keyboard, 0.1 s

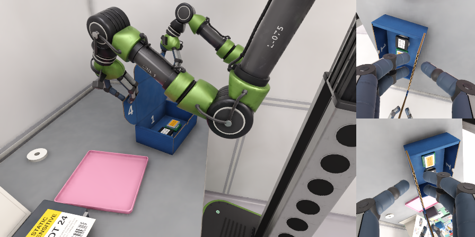R -22 309 876, 1 91 -41, 84 -23 -50, 20, tips 0 -18 144, 12 19 146, -12 19 146. L -148 309 605, 32 91 26, -92 23 33, 16, tips 0 17 143, 12 -16 145, -12 -16 145. Base. Camera 512, 3 53 85, 100 -6 0

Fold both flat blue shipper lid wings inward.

R> x6 thumb 0 -2 2 index 0 1 1 middle 0 1 1
